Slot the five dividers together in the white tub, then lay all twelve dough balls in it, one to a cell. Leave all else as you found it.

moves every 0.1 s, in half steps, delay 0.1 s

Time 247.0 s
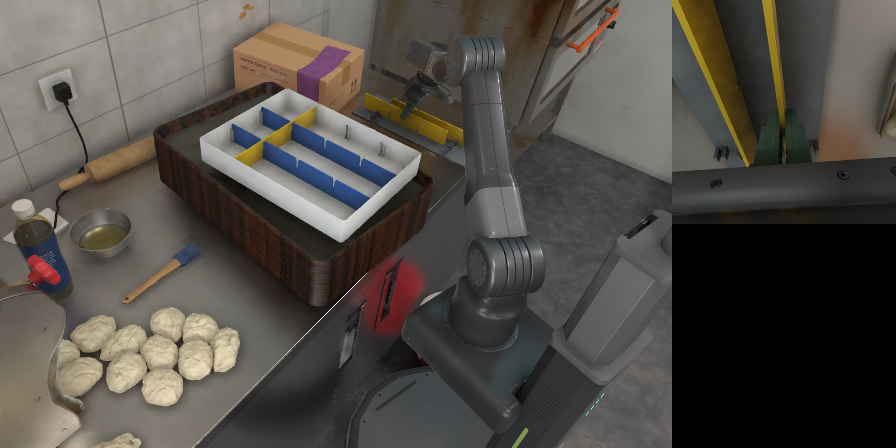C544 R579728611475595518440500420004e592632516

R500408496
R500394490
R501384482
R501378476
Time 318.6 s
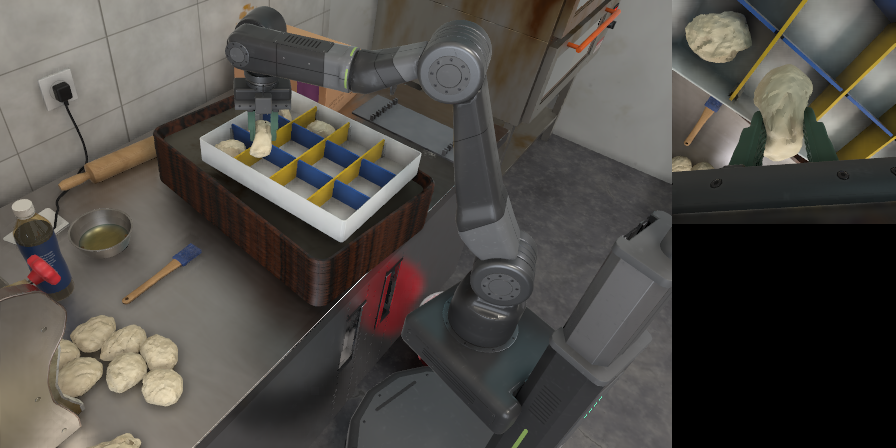C544 R483672490500600499599500514032e562597445

hold
R504498500
hold
hold
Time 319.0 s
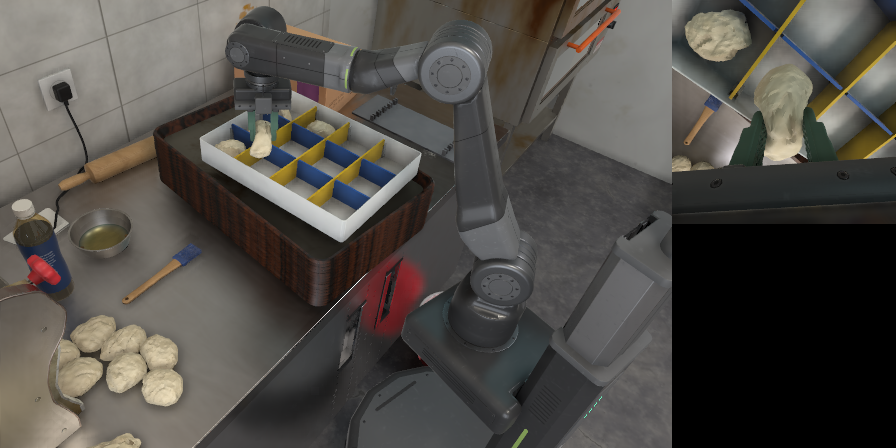C544 R483671490500600499599500514031e562597445

hold
R504524500
R504552500
R502566498
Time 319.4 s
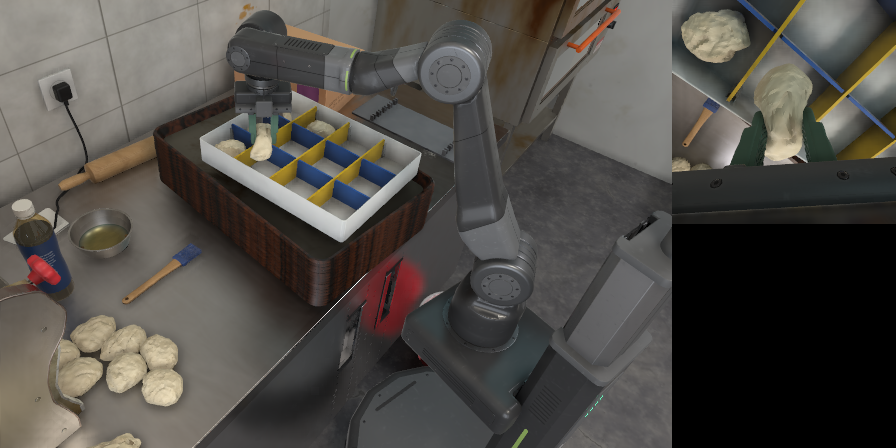C544 R483675490500600499599500514030e562597445

R502564498
R504560498
R504556500
R502546500
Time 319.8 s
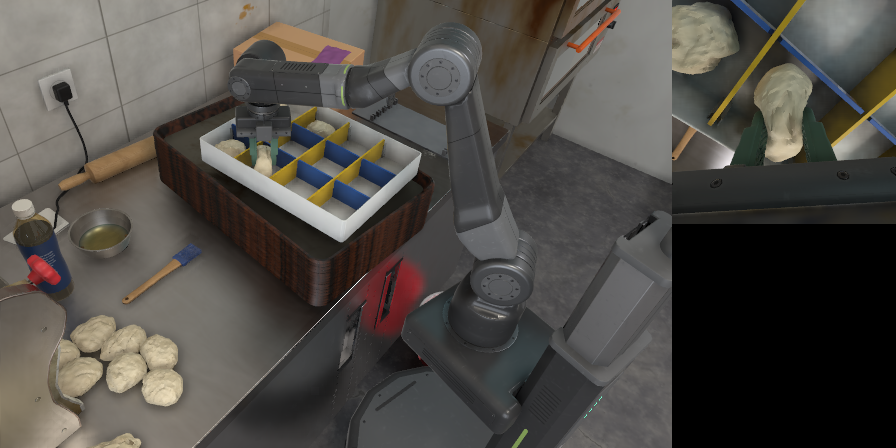C544 R483689490501600499599500514030e558599446

R502534500500500500513
R502516500
R504504498
hold
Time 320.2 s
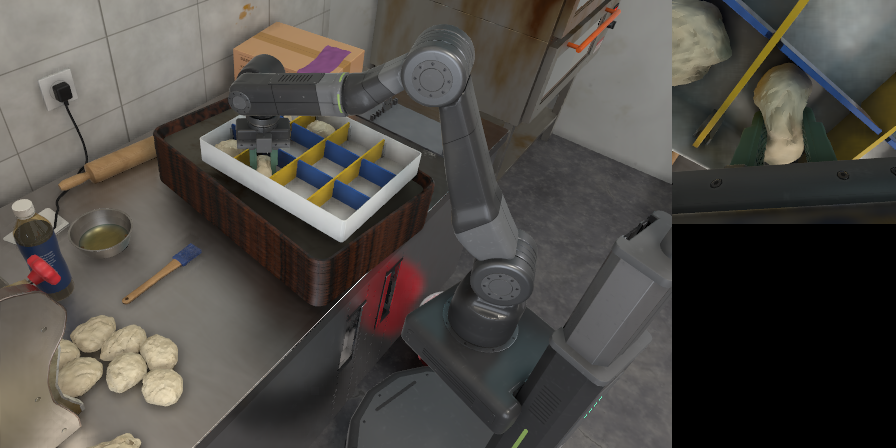C544 R483695490501600499599500514030e556600447

hold
hold
hold
hold
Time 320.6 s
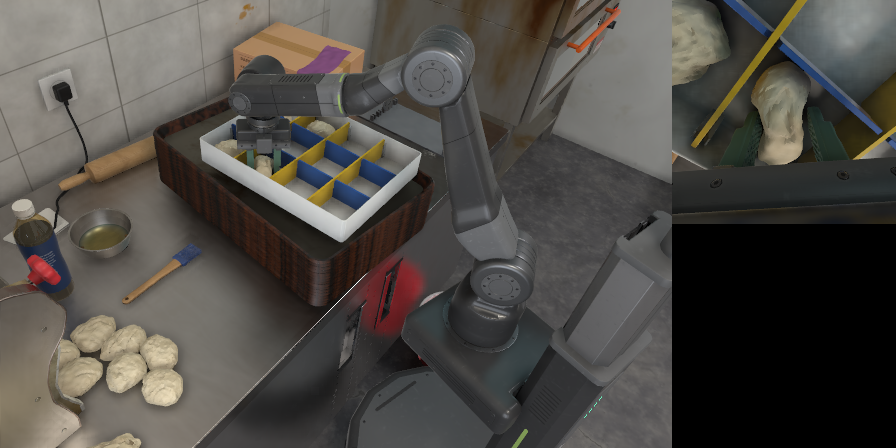C544 R483695490501600499599499514043e556600447

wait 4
R502496502
hold
hold
hold
R502462500
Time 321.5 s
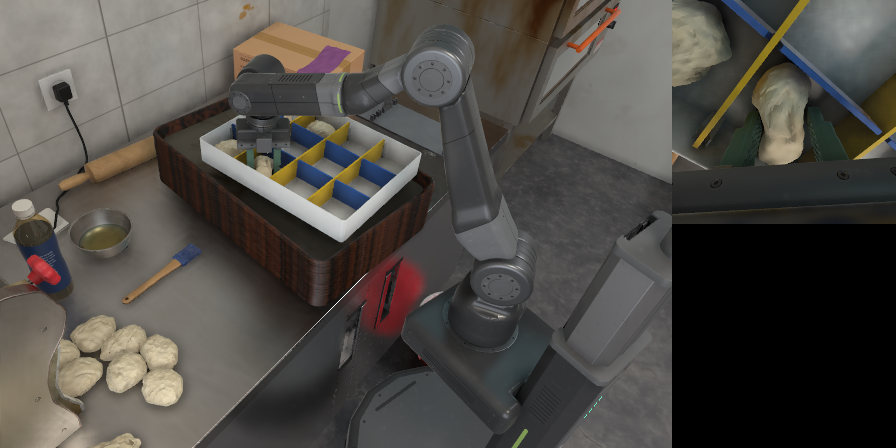C544 R483695490501600499599499514043e556600447

R500424496500500500503
R493414474
R484432447500502500510
R470458415500506500500
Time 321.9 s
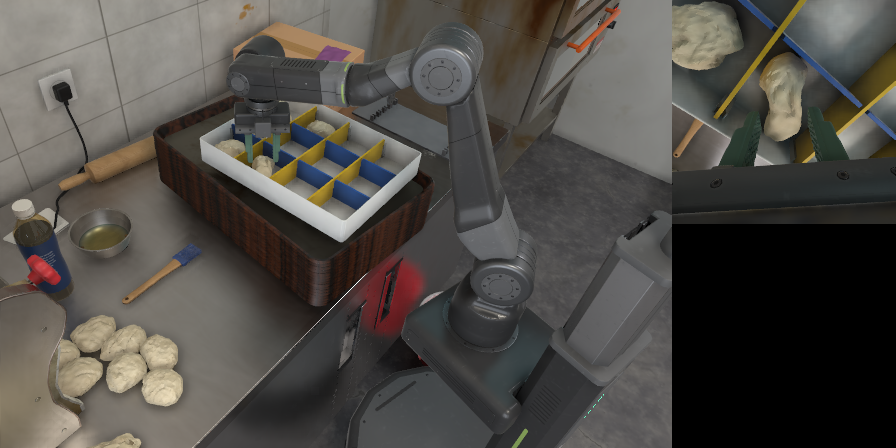C544 R482683488501600499599500514046e559598445

R461482392500516500508
R457502380500538500500
R457514380500560500507
R459524386500578500500
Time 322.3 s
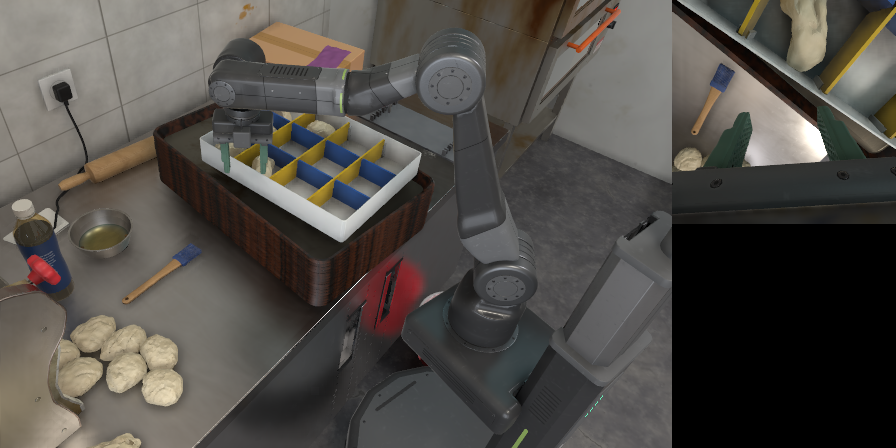C544 R474678467501600500600499500061e559597437

R461530392500588500506
R466532397500592502500
R468536403498592502505
R470538409498592500500
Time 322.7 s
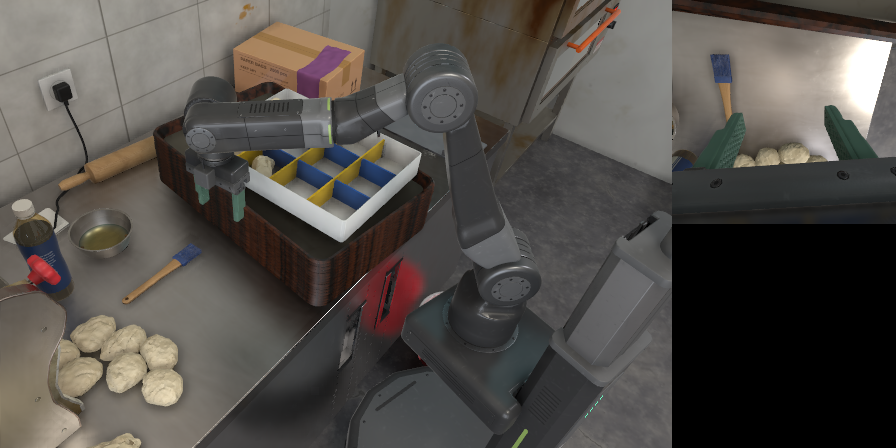C544 R466684443501600501581500442074e553600428

R472540413498592500504
R474542413500594500500
R472542411500594500500
R470544407500592500500
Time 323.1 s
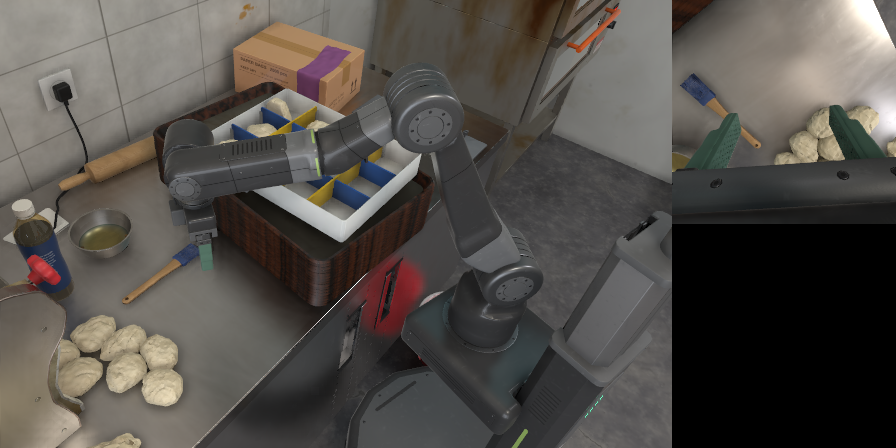C544 R459693424501600500526500404083e547604420

R472546405500592500500
R470550401500590502500
R470554397500584502500
R469556395498570500500
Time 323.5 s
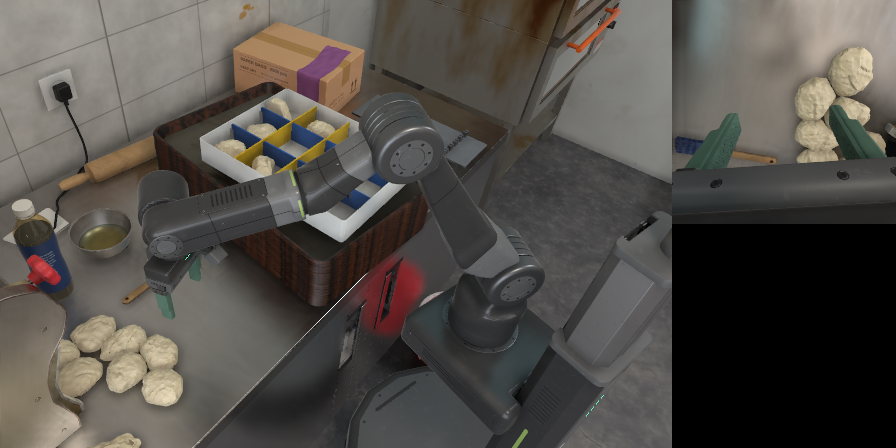C544 R453703404501600500460501408083e539612410

R470558401498554500500
R477558423498530502500
R486554449500510502500
R495532476
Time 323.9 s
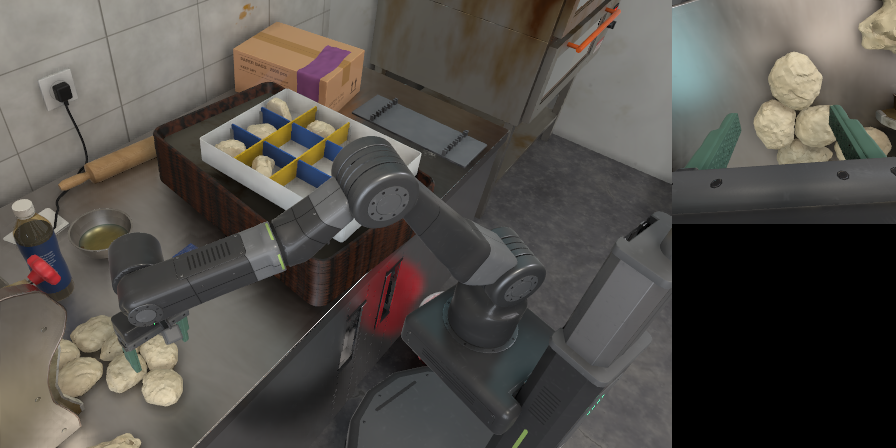C544 R447715385501600500429501430083e531623399

hold
hold
hold
hold
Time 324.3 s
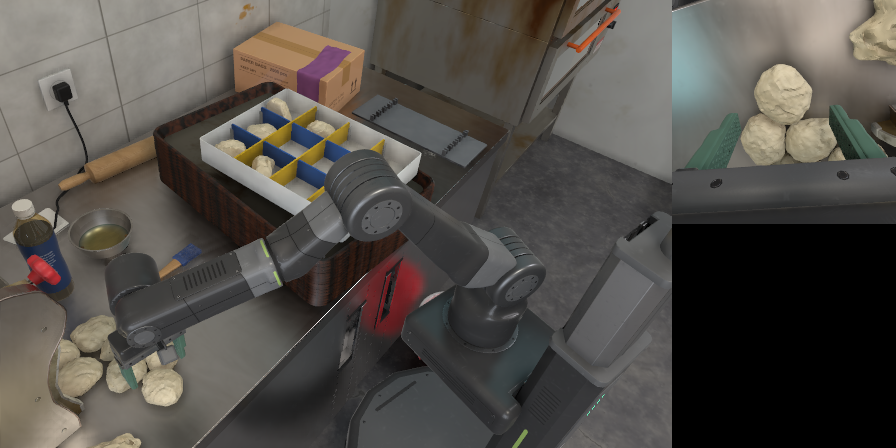C544 R446720380500600500427500431083e529625397

hold
R500498502
hold
R500500502
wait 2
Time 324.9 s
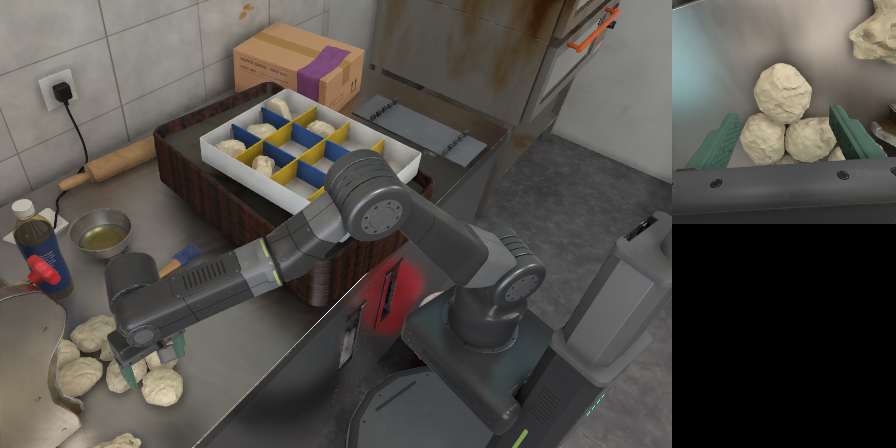C544 R445720380500600500428500431083e529626397

hold
R504528502500500500503
R506556504
R504568504
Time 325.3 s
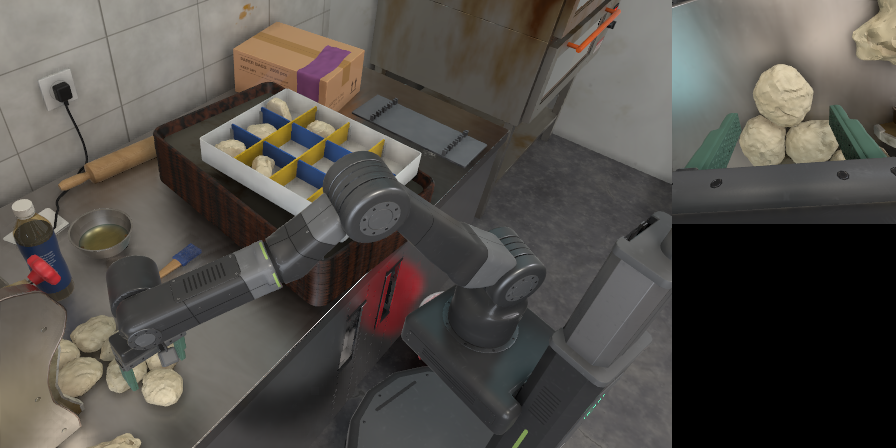C544 R445722380500600500428500431083e529626397

R504560502
R502552500
R502542500
R502524500
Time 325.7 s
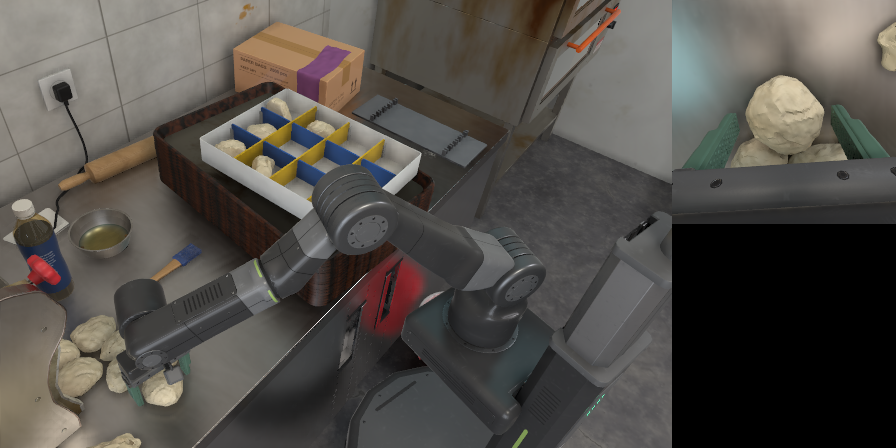C544 R446737380501600500428501431086e525631395

hold
hold
R502498502498500500467
hold
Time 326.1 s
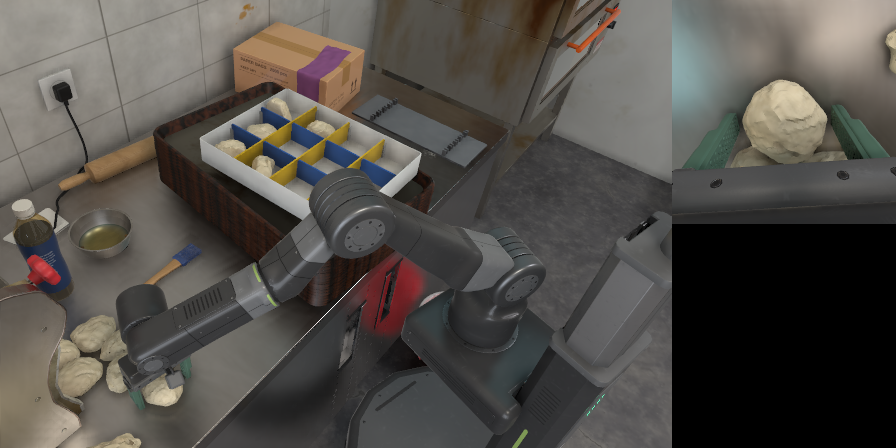C544 R446739380501600500428500431086e524633395

hold
hold
hold
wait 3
R502478500502500502500
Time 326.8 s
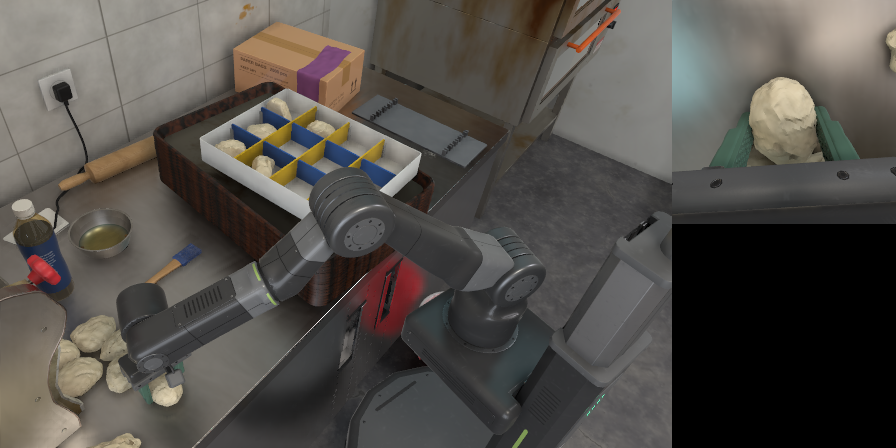C544 R446739381501600499428500431055e524633395

R502454502
R504426506
R507410516500502500500
R518404541500506500500
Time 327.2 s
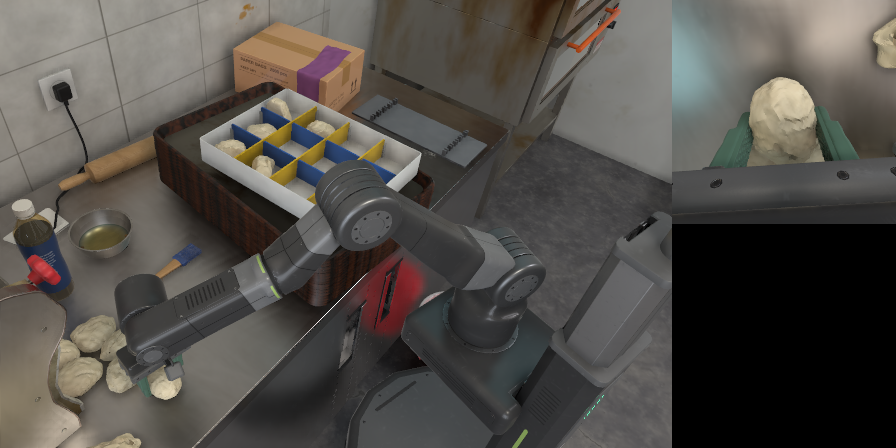C544 R446731381500600500428500431054e527628396

R527406567500508500500
R536412585500510500500
R538420592500512500500
R540426596502514500500
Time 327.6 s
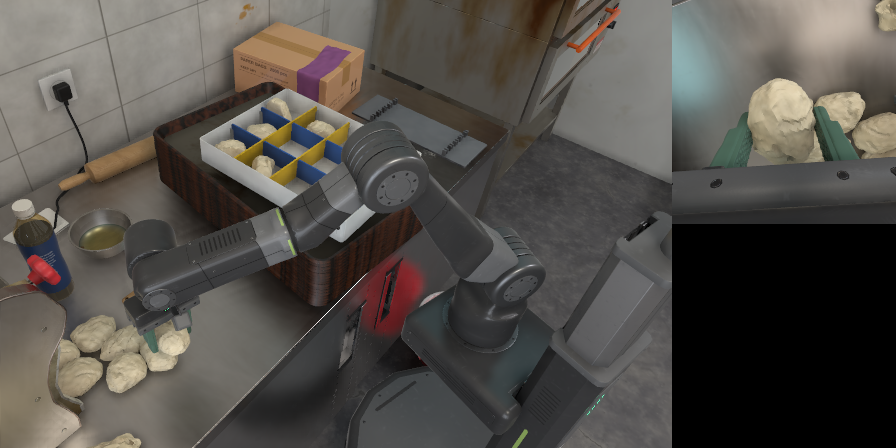C544 R451711393499600500424500435054e536616405

R540428596502514500500
R540430598500514498500
R542430600500516498500
R542432600500518500500
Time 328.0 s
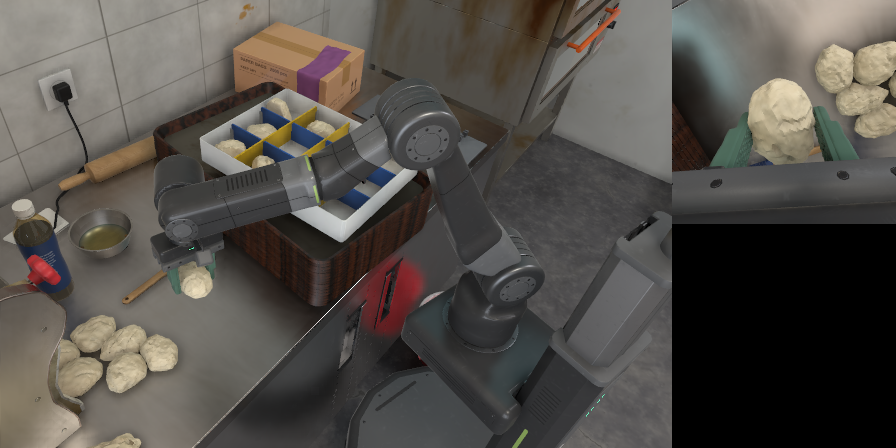C544 R459696414500600500418500443054e546605416

R542432598502518500500
R542434600502516500500
R542438602500516500500
R544440604500518500497
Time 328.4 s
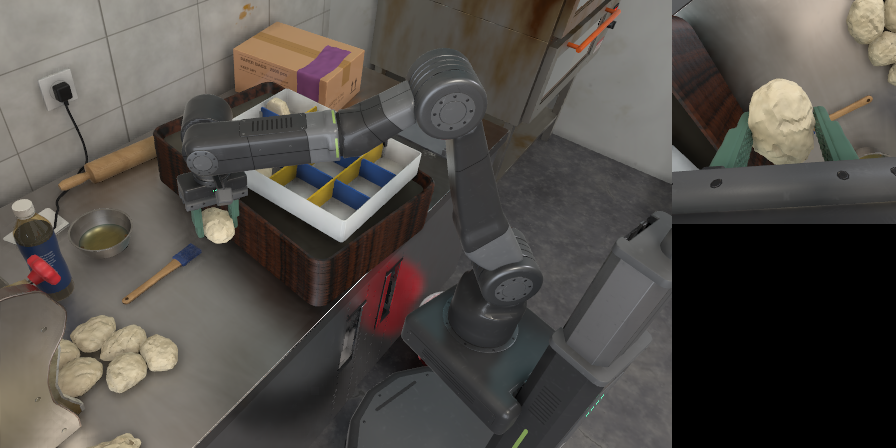C544 R467682435500600500411500454054e556598425

R547444606500518498496
R549450606502518500509
R549458610502518500500
R551466612500516500497
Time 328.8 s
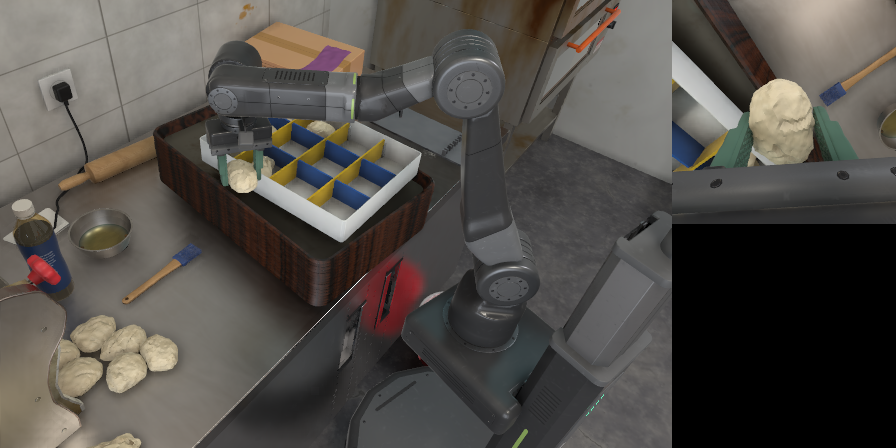C544 R476671458500600500406500466051e564594433

R551474614500514500500
R553482614502514500497
R553492614502514500500
R553502614502512500496
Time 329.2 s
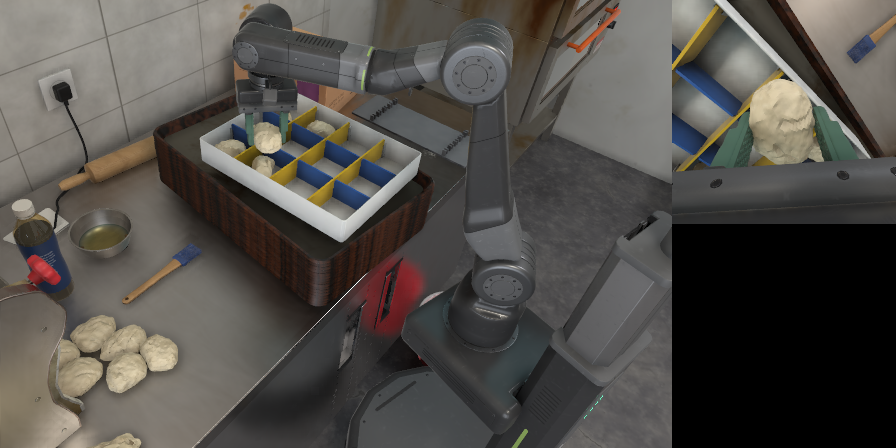C544 R487665482499600500403499477053e569593440

R551512610500510498497
R544522590500508498500
R533528569502506500500
R520518535
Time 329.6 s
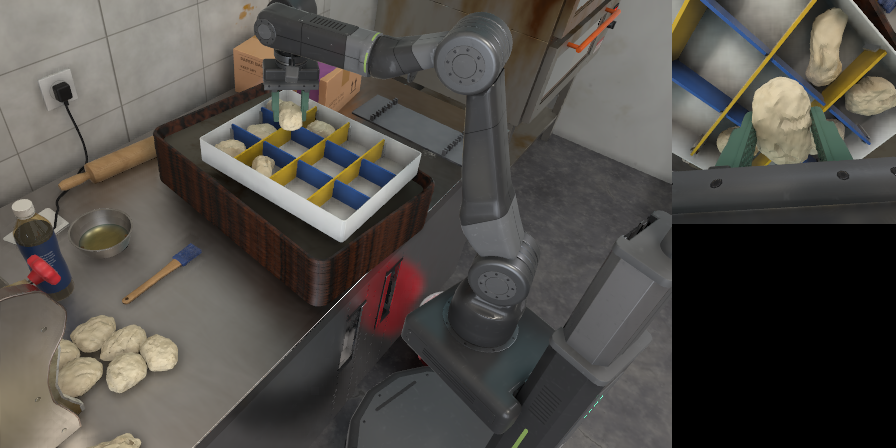C544 R497668505500600499401500485047e569595449

R508504510
hold
hold
hold
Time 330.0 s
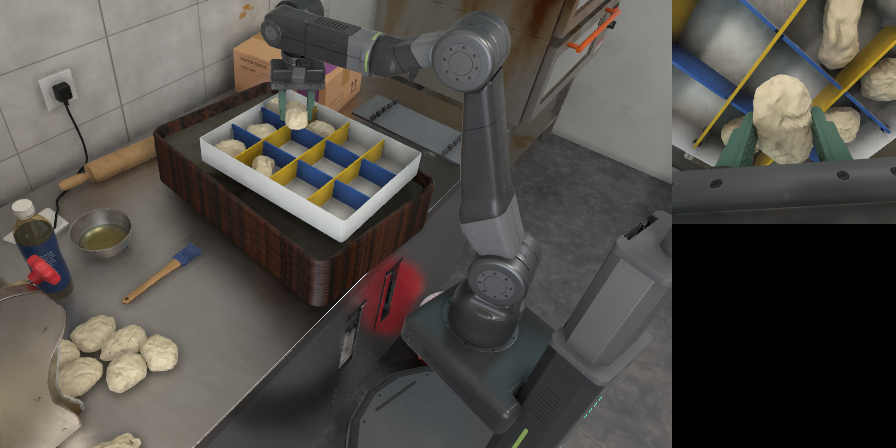C544 R499670510500600500401500486047e569595451

R502498500
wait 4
R502498496
hold
hold
hold
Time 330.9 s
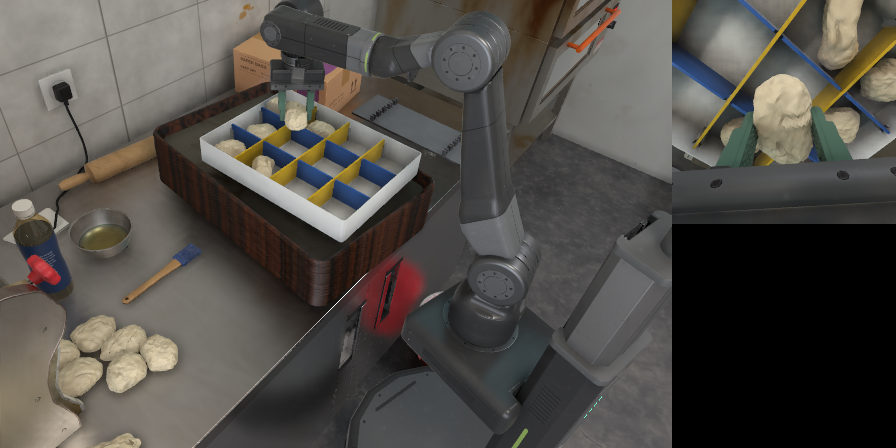C544 R499671510500600501401500486047e569595451

R502524502
R500552504
R500566502
R502564500
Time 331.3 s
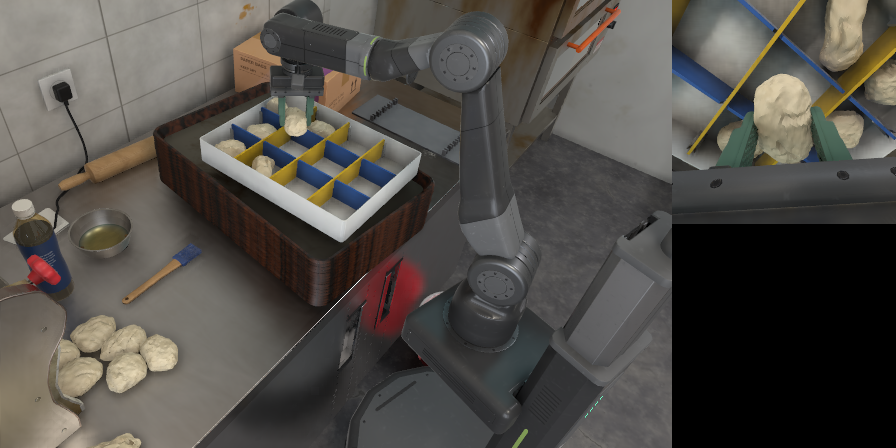C544 R499676510500600501401500486047e567596451

R502564498
R502560500
R502548500
R504534500500500500513
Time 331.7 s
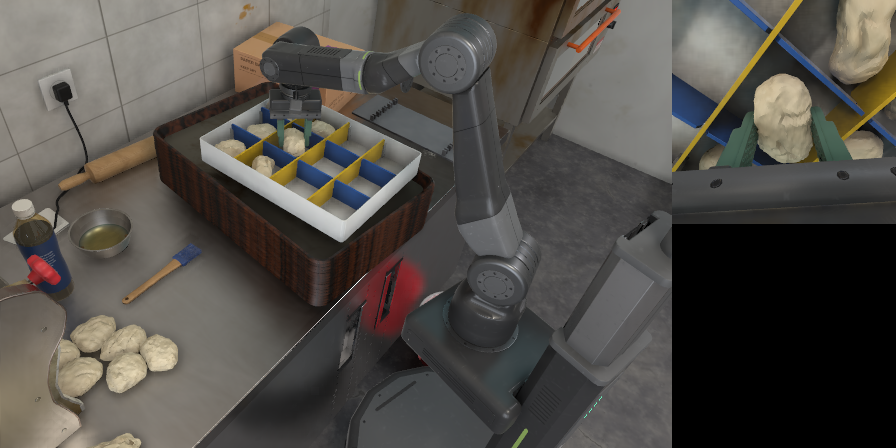C544 R498690510500600501401500486047e564598454

R504516498
hold
hold
hold
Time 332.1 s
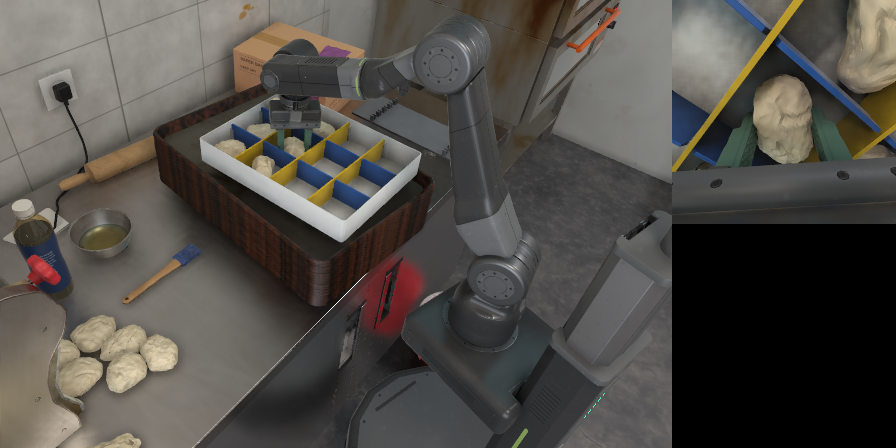C544 R498695510500600501401500486057e562599454

hold
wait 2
R502460498
R500424494
R489416472500496502500
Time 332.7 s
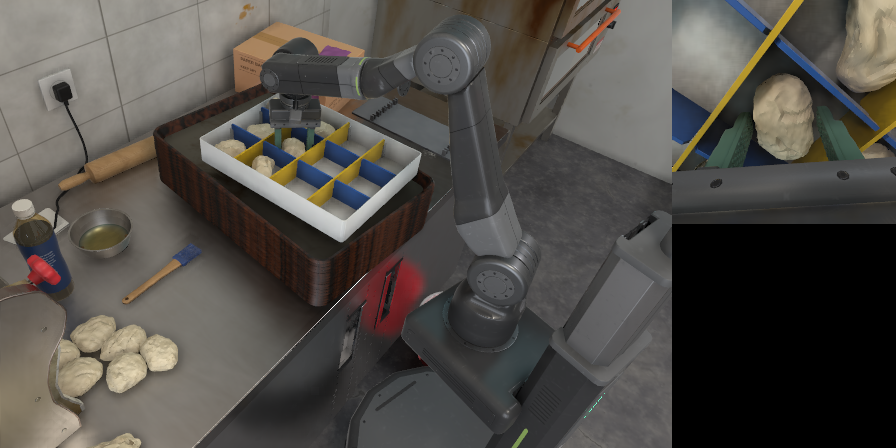C544 R498692510500600500401500486060e563598454

R474434447500492500505
R454454416500484500500
R444472396500474500509
R441486386500466500500
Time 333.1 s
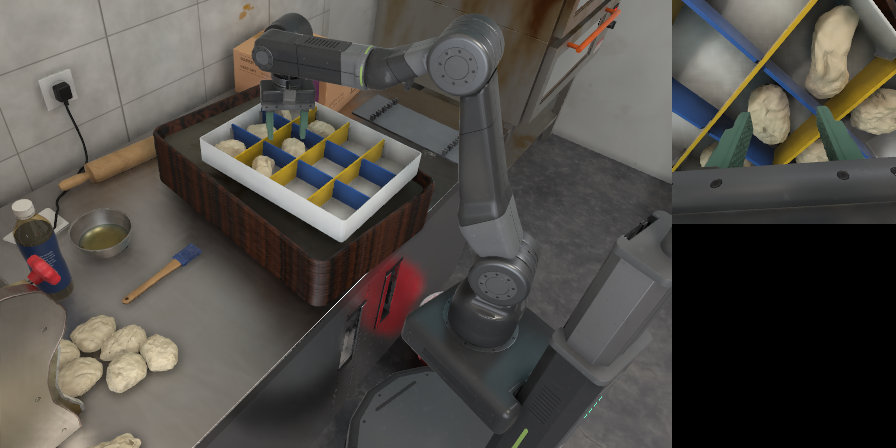C544 R493678500500600501402500480060e566595448

R441494384500460500510
R439504385498456500500
R439514386498452500503
R441524388500450500500
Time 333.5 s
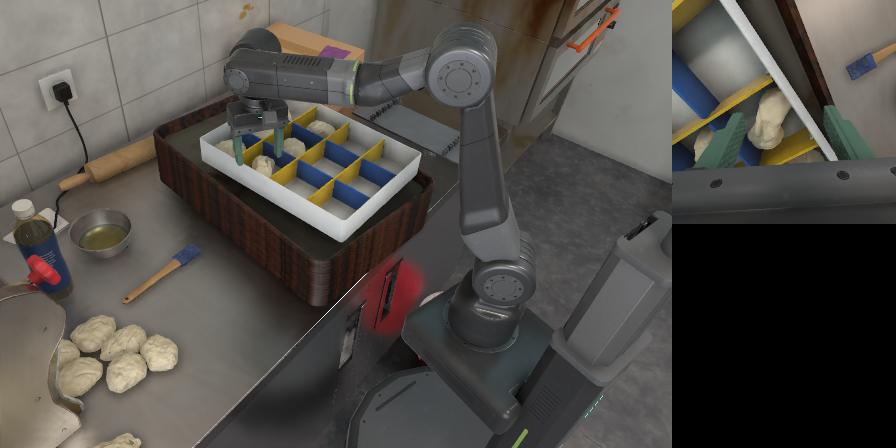C544 R480676475500600501412501453073e562596439

R443528388500448500504
R445536390498448500500
R445542392498448500500
R447548394498448502500
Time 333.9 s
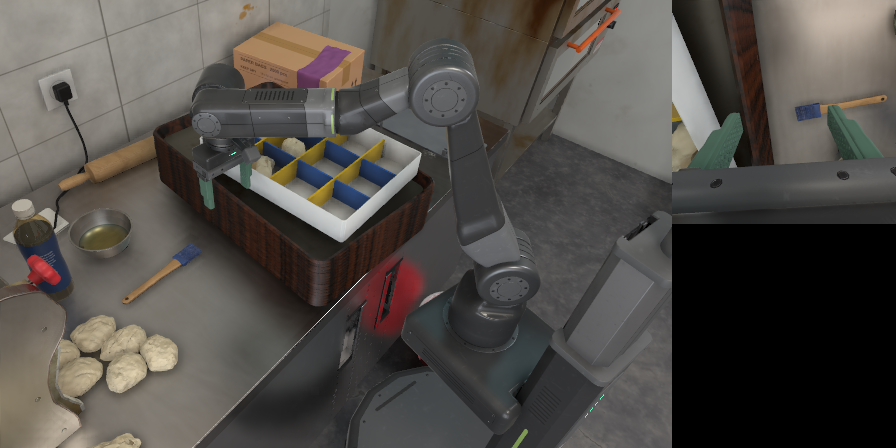C544 R467683452501600501436501424080e554599431

R447552394498448502500
R448556396500448500500
R450560398500450500503
R452564400498454502500
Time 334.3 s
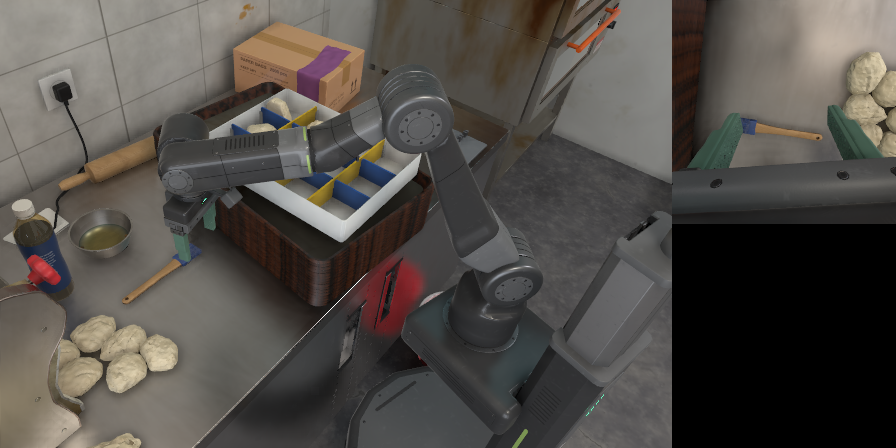C544 R457692432500600501465501406080e543607422

R452566404498458502500
R454570408500464500500
R458572418500470500503
R471568439498478502500
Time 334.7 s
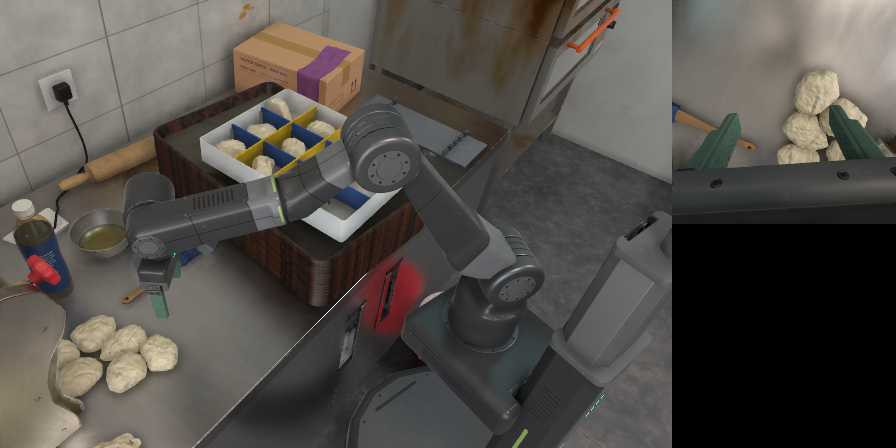C544 R445709408501600501501501400083e532618411

R484558463498486502500
R493534482500492502500
hold
hold
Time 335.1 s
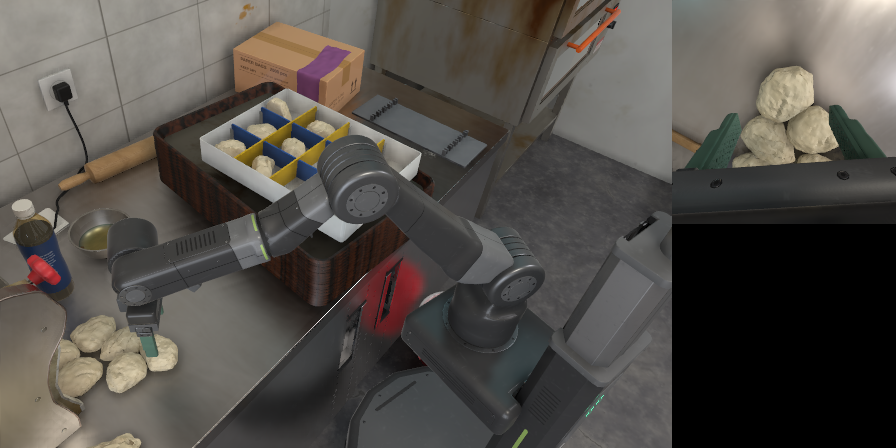C544 R440721398500600501513501401083e526626405

hold
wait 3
R502498502
hold
R500498502
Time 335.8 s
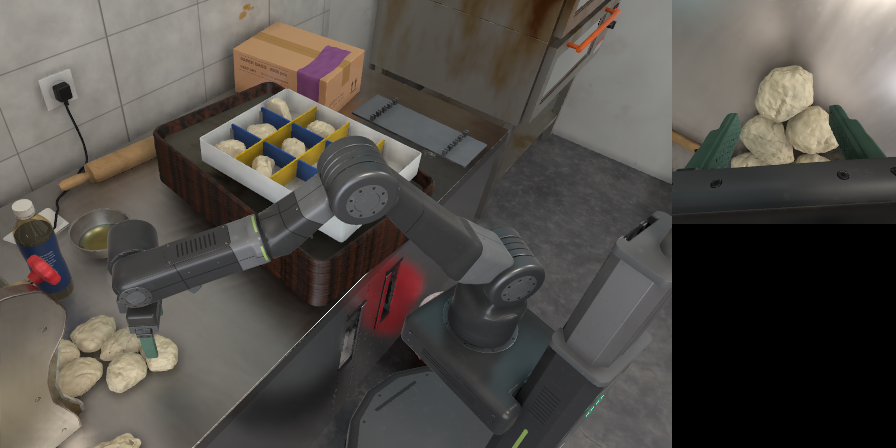C544 R440721398500600501513501401083e526626405

hold
R502498502
hold
R502504500500500500506
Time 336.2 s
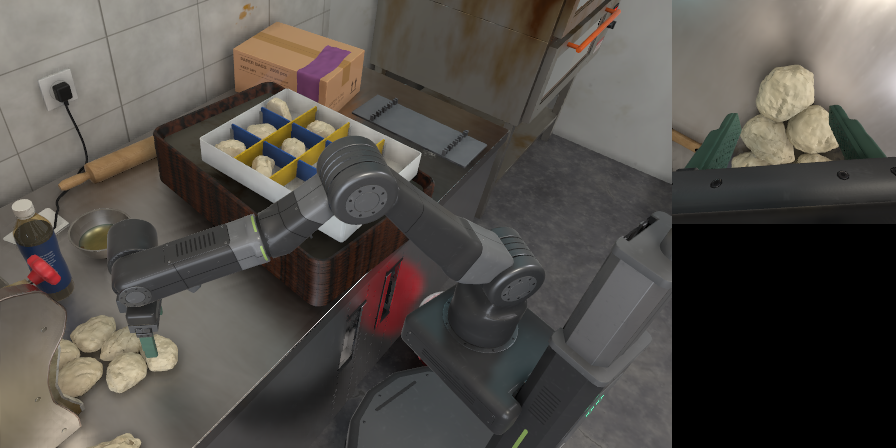C544 R440721399500600501513501401083e526626406

R504528500
R504554500
R504564502
R504560502
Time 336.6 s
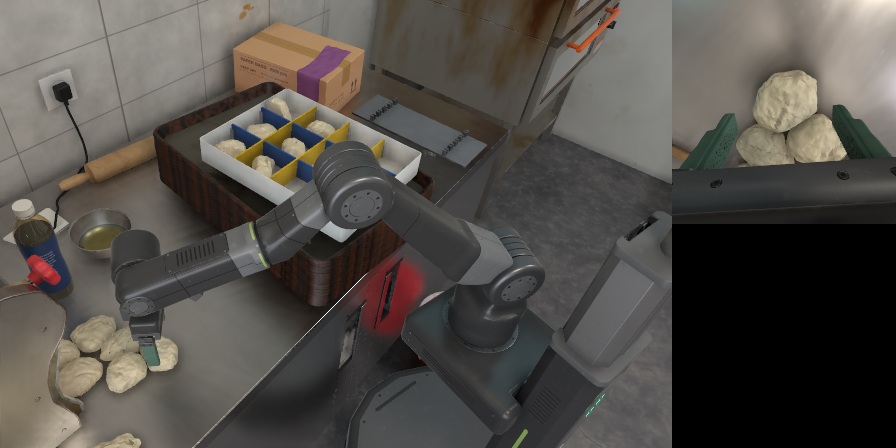C544 R440729399500600501513501401089e524628405

R502550502
R502540500
R502522500
hold
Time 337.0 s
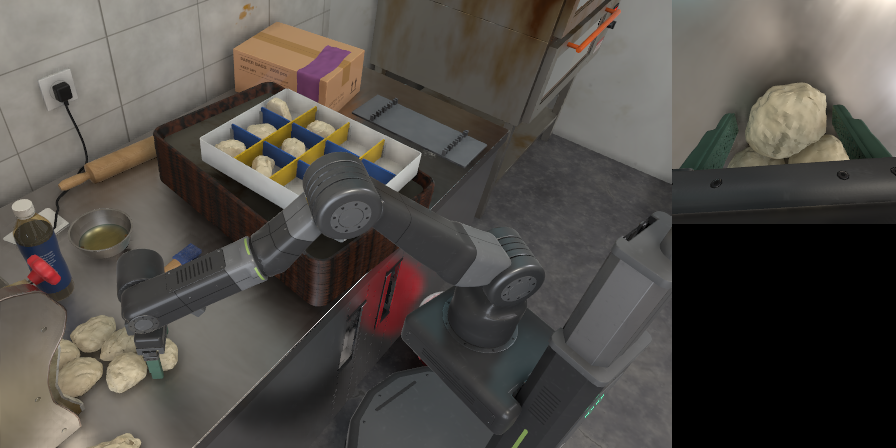C544 R441739399500600501513501401089e521633404

hold
R502498500500500500464
hold
hold
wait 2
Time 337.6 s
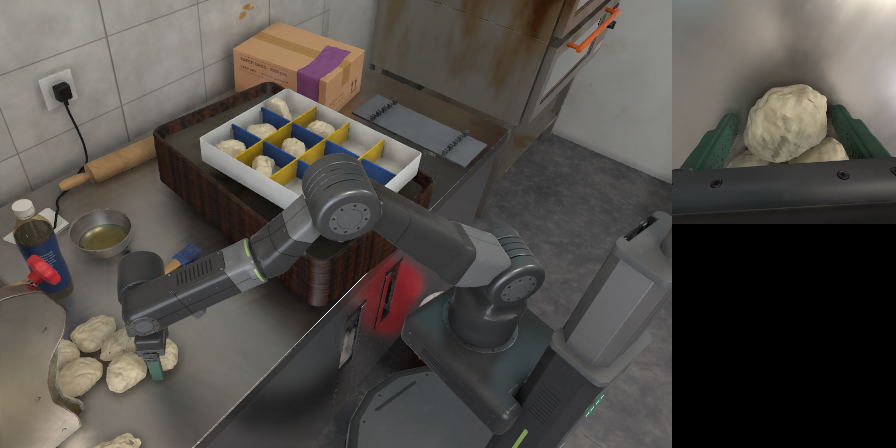C544 R440739399500600501513501401079e520633404

hold
hold
hold
R502478502
R502454502
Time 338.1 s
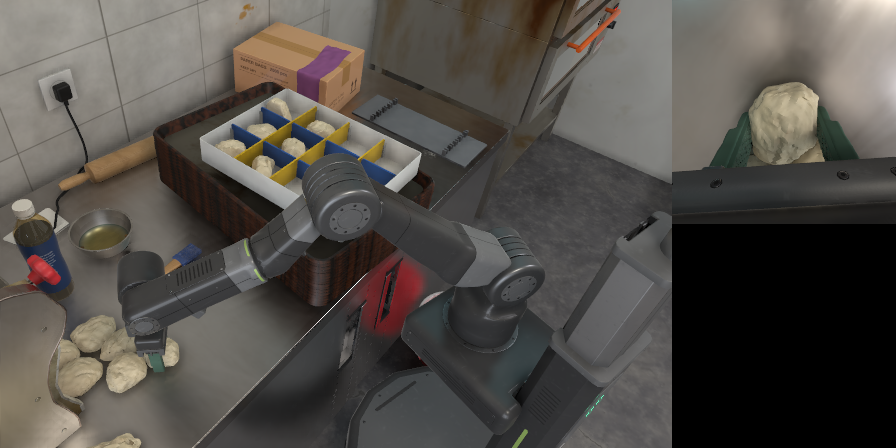C544 R440739399500600501513501401054e520633404

R506426504
R512410509
R523398527
R538396544
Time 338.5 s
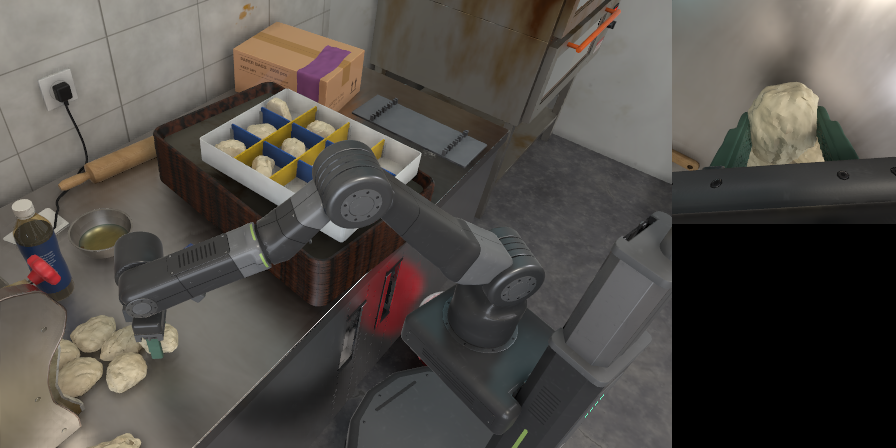C544 R441726400500600501513501401054e525627406

R551400560
R559408568
R563416571
R565420575
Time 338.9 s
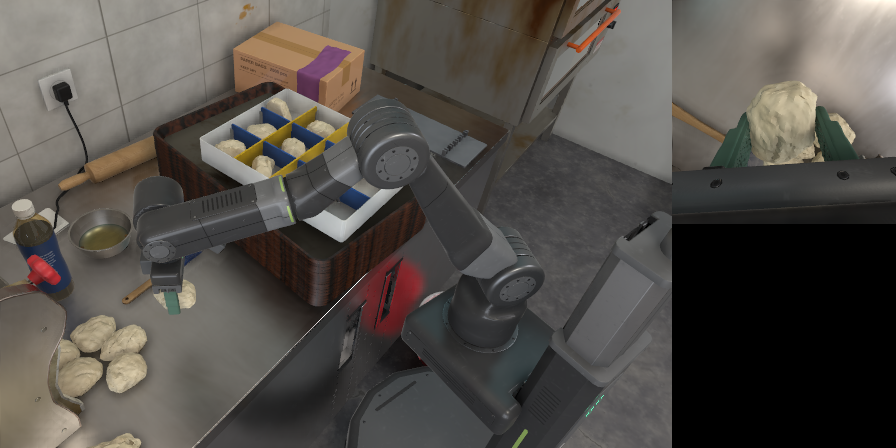C544 R451705411499600501513501401054e538612413

R565422577
R567424579
R570428581
R572432583
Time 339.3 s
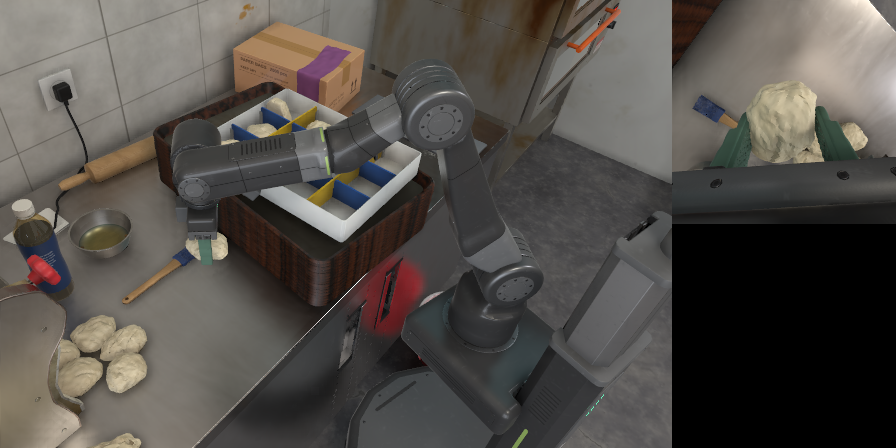C544 R464689428499600501513501401054e553600422

R572436585
R572440587
R574446589
R576452589500498498497
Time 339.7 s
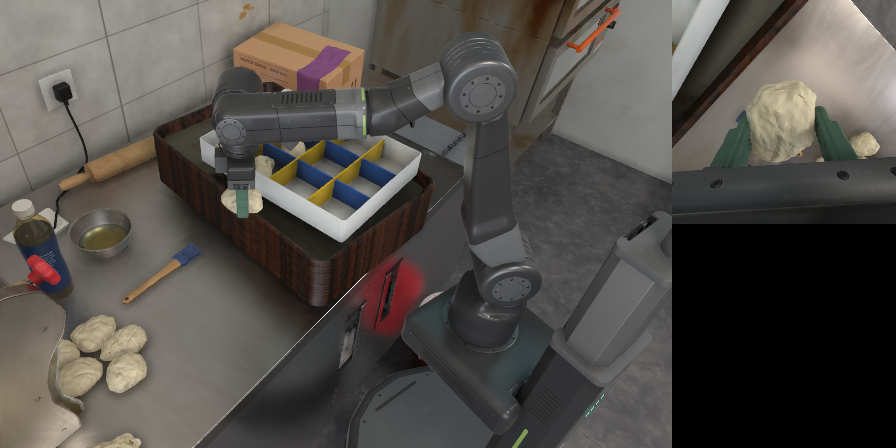C544 R479675446499600500513501401054e568593429

R578458591500498500496
R578464595500500500509
R580470597
R580478597502500498497
